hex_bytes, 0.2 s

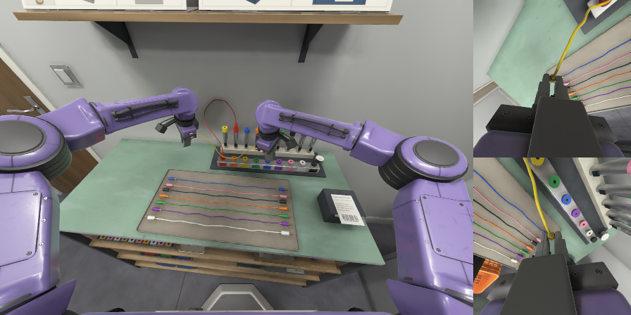R 135 448 444, 20 97 12, 57 -22 79, 13. L -212 427 506, -24 95 19, 50 29 -81, 13. Base. Head 0 46. Camera 619, 0 72 70, 100 0 0

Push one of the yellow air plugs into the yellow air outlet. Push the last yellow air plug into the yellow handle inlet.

8E580677C821951911FF59267DA7927E292669EFFB800800800800800
